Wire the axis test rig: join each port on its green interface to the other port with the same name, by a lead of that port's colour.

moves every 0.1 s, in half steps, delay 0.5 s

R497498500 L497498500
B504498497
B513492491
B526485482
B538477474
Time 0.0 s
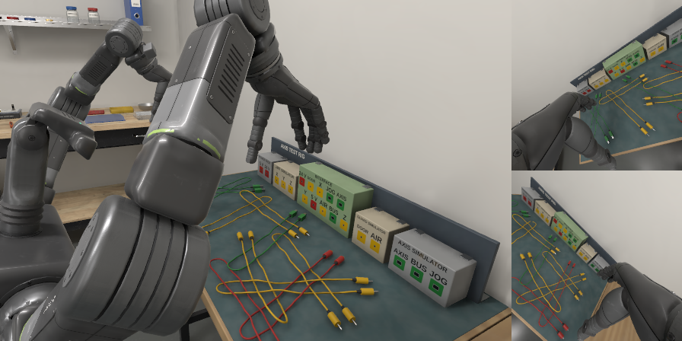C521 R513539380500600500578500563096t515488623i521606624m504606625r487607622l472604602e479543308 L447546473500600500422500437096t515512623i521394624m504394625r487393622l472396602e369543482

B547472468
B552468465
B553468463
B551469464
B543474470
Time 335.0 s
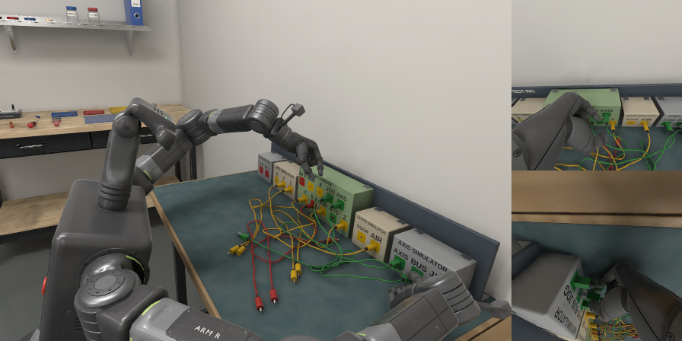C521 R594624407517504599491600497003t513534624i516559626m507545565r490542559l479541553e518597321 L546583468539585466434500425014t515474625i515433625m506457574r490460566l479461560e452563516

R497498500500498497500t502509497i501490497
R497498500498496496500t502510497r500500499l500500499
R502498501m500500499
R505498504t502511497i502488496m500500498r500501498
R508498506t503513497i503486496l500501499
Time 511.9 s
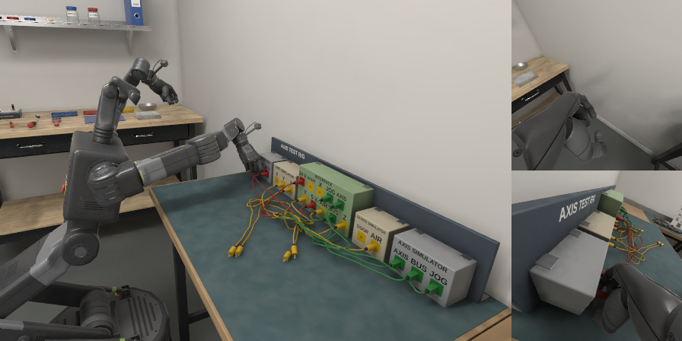C521 R506628582528595513542500409001t515536605i518558610m506545562r490543556l478542551e458584525 L406566640548588494489499401014t517473607i518433608m506456574r490460566l478461559e327569653

hold
R500494503501500498500
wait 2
R499492502t504512495i503484490
R497492500t504510495i503486491
Rt504509496i503487492
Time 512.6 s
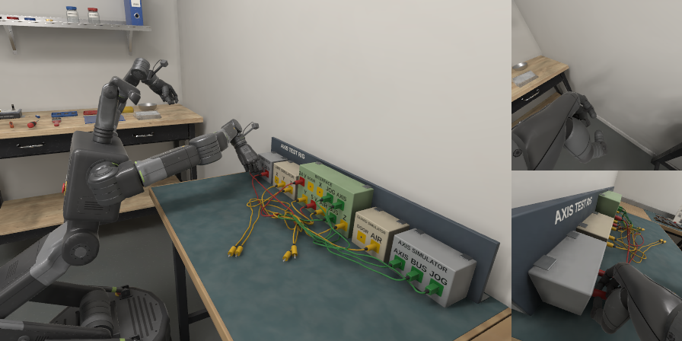C521 R506628582532594515542500409001t515536605i518559610m506545562r490543556l478542551e459583523 L406566640548588494489499401014t517473607i518433608m506456574r490460566l478461559e326569653

Rt503508497
R498490503t503507497i499488492
Rt503506497i495489493
Rt503506497
hold
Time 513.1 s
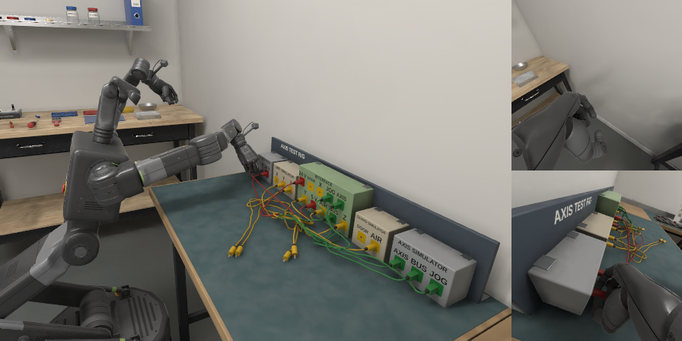C521 R506628582532593515542500409001t515536605i519559610m506545562r490543556l478542551e459583523 L406566640548588494489499401014t517473607i518433608m506456574r490460566l478461559e326569653

R498494499t503506498i502489494
R498496499
hold
hold
R498496499
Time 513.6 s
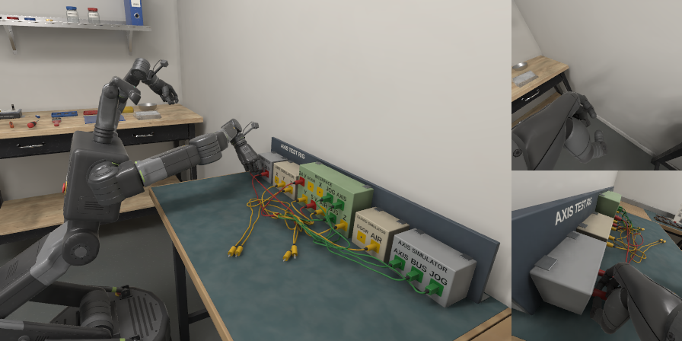C521 R506627582533593515542500409002t515536605i518559610m506545562r490543556l478542551e459583523 L406566641548588494489499401014t517473607i518433608m506456574r490460566l478461559e326569653

Ri502490494
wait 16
R502496501
R505496504t503512494i503484490m500499502r500500501l500500501
R506496505t504520488i505477483r500500502
R510496507t505524484i506473478m500500501r500500501
R510494510t506523485
R511494511m500500499r500500499l500500499
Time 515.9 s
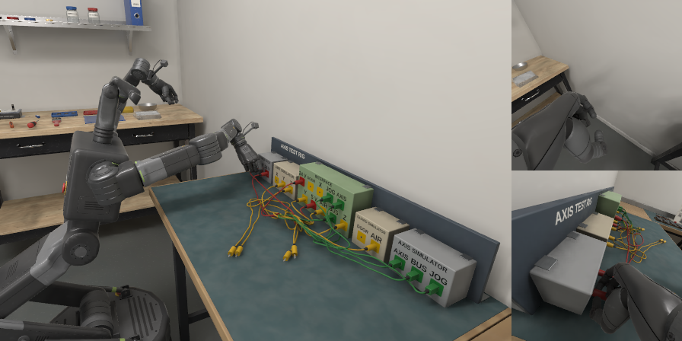C521 R506627582533593515542500409002t516535606i518559610m506545562r490543556l478542551e459583523 L406566640548588494489499401014t517473607i518433608m506456574r490460566l478461559e326569653

R511494511
R511494511e491512518
hold
hold
hold
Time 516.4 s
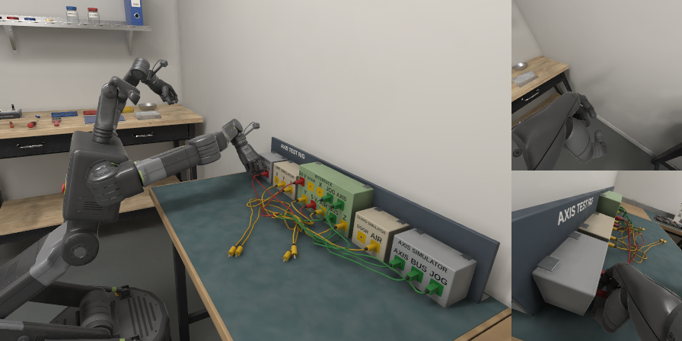C521 R507628583532594515542500409000t514538604i518559610m506545563r490543557l478542552e458584524 L406566640548588494489499401014t517473607i518433608m506456574r490460566l478461559e327569653

hold
hold
hold
hold
R504492501
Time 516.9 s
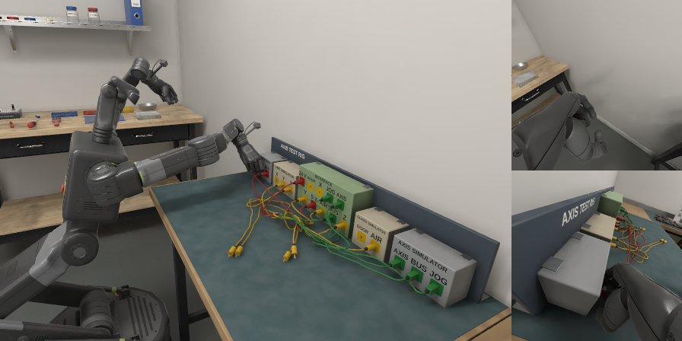C521 R507628584532593515541500409000t514539604i518560610m506545563r490543556l478542551e457586526 L406566640548588494489499401014t517473607i518433608m506456574r490460566l478461559e327569653

R499492494t507520487i507473479r500501499
R498492493t506514492i505479485m500500502r500500502l501499501
Rt504501501i502493494m500499507r500498506l501499503
Rt503492503i500504498m500500507r500498505l501498507
Rt503491503i500506497m500499510r500498508l500499505
Rt502491503m500500508l500499502
R495496496t501495500m500499506r500499503l500500502
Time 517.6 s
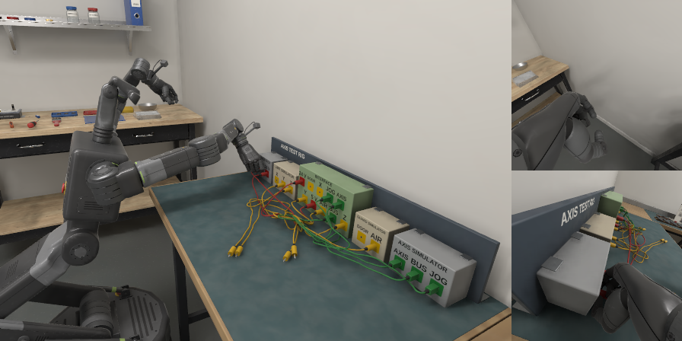C521 R507628584533593515542500409000t515538604i518559610m506545562r490543556l478542551e458586525 L406566641548588494489499401014t517473607i518433608m506456574r490460566l478461559e327569653

R490488493t501497500m499501505r500500501
R483476489t500497499i499502500
R468462483t499499500l500500501
R454458475m500500499e504456472
R451464472t500501500m500500498e499446472
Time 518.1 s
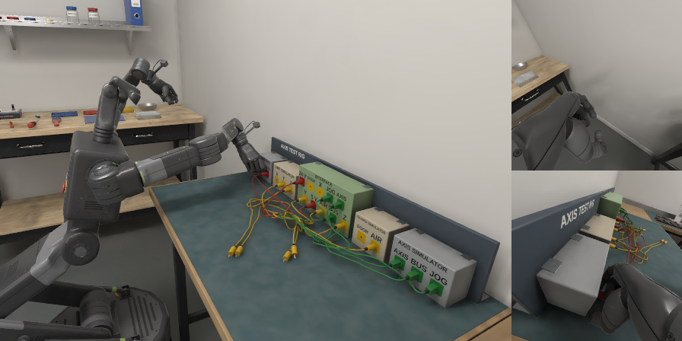C521 R507627583533593515542500409011t517529607i518565607m507543573r490540566l478540557e459585524 L406566640548588494489499401014t517473607i518433608m506456574r490460566l478461559e326569653

R457474474e497454475
R472486484m500500498e497476490
hold
hold
hold
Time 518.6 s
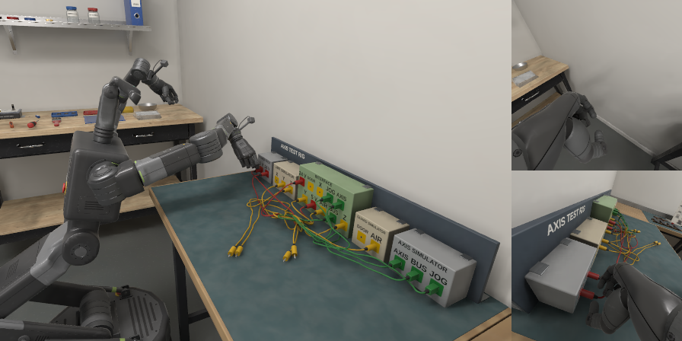C521 R502621581533593515542500409015t517526607i517567607m506544577r490540566l478540559e460580520 L406566640548588494489499401014t517473607i518433608m506456574r490460566l478461559e327569653

hold
hold
hold
hold
hold
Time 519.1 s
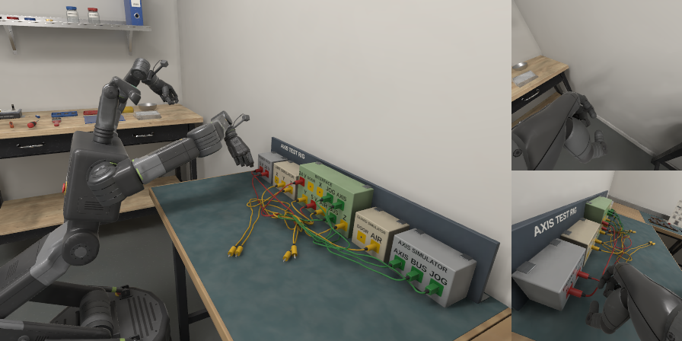C521 R496618578533593515542500409014t517527607i517567607m506544574r490540566l478540559e459574516 L406566640548588494489499401014t517473607i518433608m506456574r490460566l478461559e327569653

hold
R515508504500498500500t500501499i500499500e495502509
R531518512t500505498i500496499m500500499r500501498l501500499e488500519
R542528517500496500500t500502500i500499500m500499500r500501500l501500501
R539534518t501505499i501495499m500500498r500500498l500500499
R529536512t500498501i500500501m500500501r500500501l500499501
R514530505t500498501i500501501
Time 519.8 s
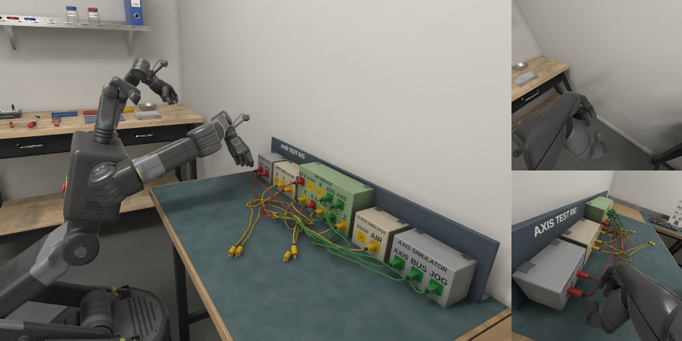C521 R496618578533593515542500409014t517527607i517567607m506544574r490540566l478540559e459574516 L406566640548588494489499401014t517473607i518433608m506456574r490460566l478461559e327569653

R504516501l500500501
hold
hold
Rt500503500i500497500
Rt500505500i500495500
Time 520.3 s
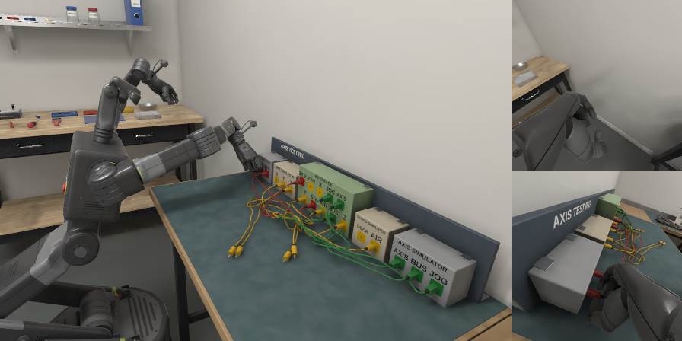C521 R504626582532593515544500410009t518530606i518564607m506543573r490540565l479539559e458577521 L406566641548588494489499401014t517473607i518433608m506456574r490460566l478461559e327569653

Ri500495500
Ri500499500
hold
Rt500502500
hold
Rt500502500
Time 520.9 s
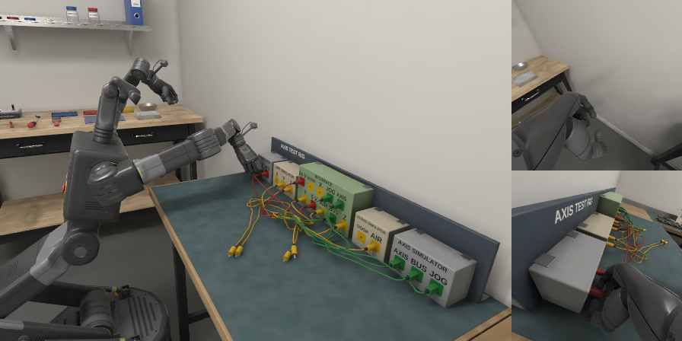C521 R505627582532593515544500410008t518531607i518564608m506543574r490540566l479539560e458579522 L406566640548588494489499401014t517473607i518433608m506456574r490460566l478461559e327569653

Rt500502500
Rt500502500
Rt500499499
Rt501505496i502491496m500500499r500500499l500500499
Rt502513491i503484491m500500497r500500497l501500497
Rt502519488i504480487
Ri504481488m500500497r500500497l501501497
Rm500500497r500500497
Rt503518489m500500497l500500498
Rm500500497r500500497l500500498
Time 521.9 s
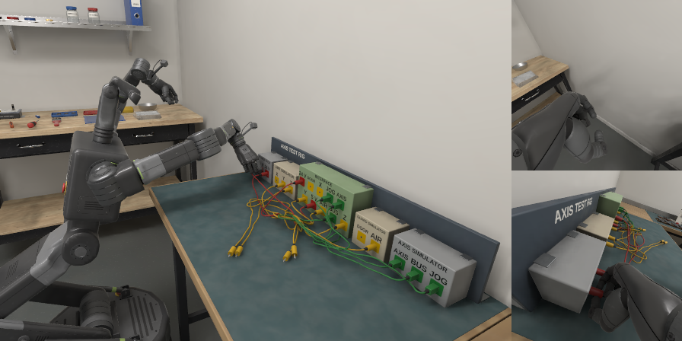C521 R505627582532593515544500410002t518536606i518562608m506543574r490540566l478539559e458579522 L406566640548588494489499401014t517473607i518433608m506456574r490460566l478461559e327569653

Rm500500497l500500498
hold
R501496498t503521486i504478486m500500497r499501497l500501498
R503496502501502498500t503522485i504478485
R506496505501504498500m500501498r500501497l500501498
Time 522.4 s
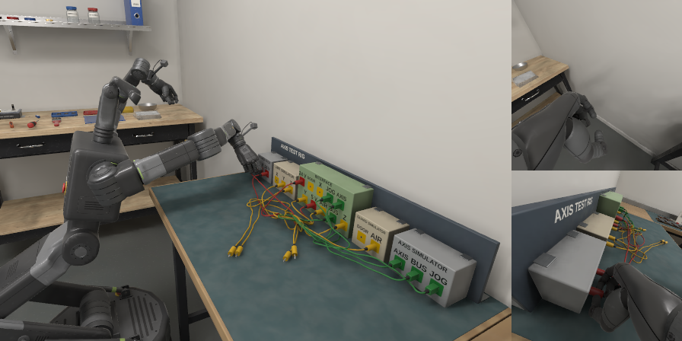C521 R505628582532593516544500410000t518537605i519560607m506543569r490541562l479540555e458579522 L406566640548588494489499401014t517473607i518433608m506456574r490460566l478461559e327569653

R508496506i505477484m500501498r500501498e495516516
R510498507e498522516
R511498509e498520516
R513498510e495514514
hold
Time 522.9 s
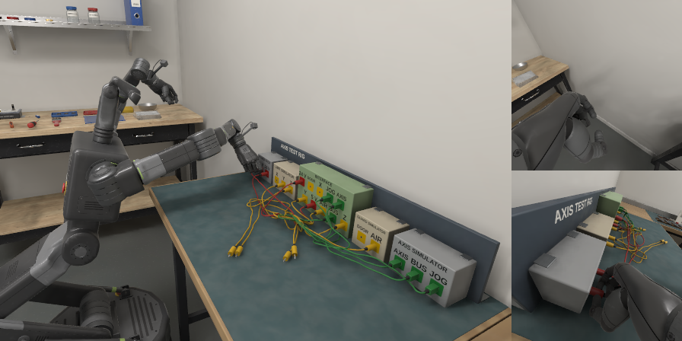C521 R505628582533593516543500410000t517538605i519561607m506544564r490542558l479541552e458579522 L406566640548588494489499401014t517473607i518433608m506456574r490460566l478461559e326569653

hold
hold
hold
hold
hold
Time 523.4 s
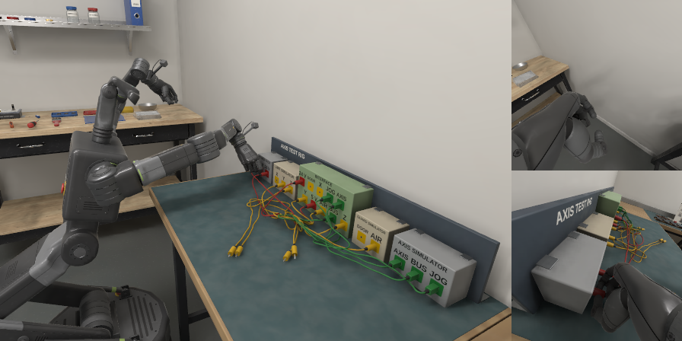C521 R506627583533593515542500409000t515539604i518561607m506545563r490542557l478541551e458582524 L406566640548588494489499401014t517473607i518433608m506456574r490460566l478461559e327569653

hold
R506498499
R502498494t506520487i505477485r500501499
R500498493t505514492i504482490m500500503r500500501l500500501
Rt503502499i501494497m500499507r500498506l500499503
Rt502492503i499503500m500500508l500499505
Rt502491502i499504500m500500506r500499508l500499504
R500498497t502491502i500504500m500501504r500500506
R496496495t501496500i500502500m500500502r500501505l500500502
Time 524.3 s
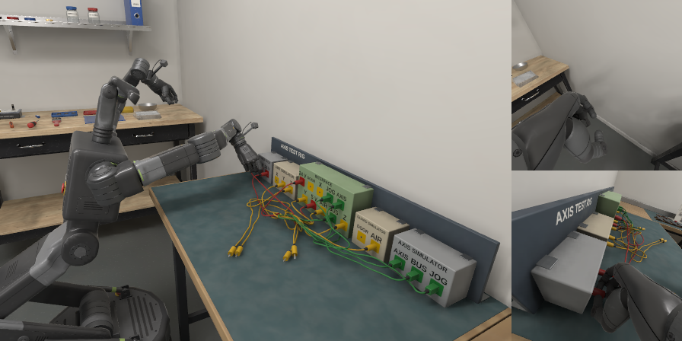C521 R506627583533593516542500409000t515538604i518561607m506545563r490543556l478541551e458582523 L406566640548588494489499401014t517473607i518433608m506456574r490460566l478461559e327569653

R492484491t500500499m500500502r500500504
R484472488t499499499i499502500m500500502l500500502
R467462480t499499500m500500502e503472480
R454462475i500501500r500500498l501499502e500456474
R452466471e496448472
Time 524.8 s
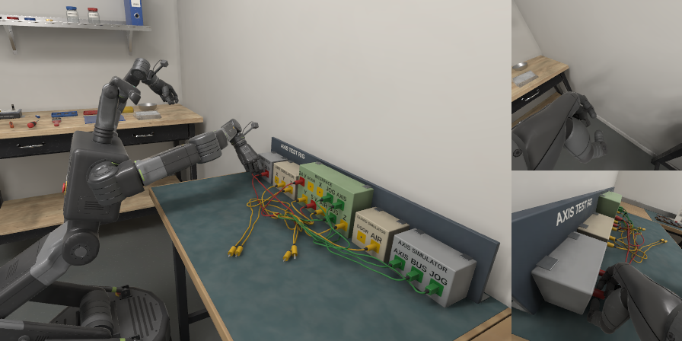C521 R506627583533593515542500409010t518529607i518565608m506544571r490540565l478540556e459582523 L406566641548588494489499401014t517473607i518433608m506456574r490460566l478461559e327569653

R458476473e494454475
R473486482e495474486
Re497488498
hold
hold
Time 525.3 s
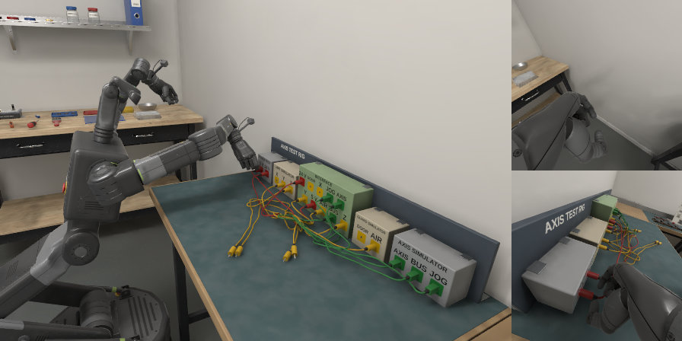C521 R500621579533593516543500409013t517527606i517567608m506544574r490540568l478540559e459576518 L406566640548588494489499401014t517473607i518433608m506456574r490460566l478461559e327569653

hold
hold
hold
R483486487e495482494
R468472470e491458473
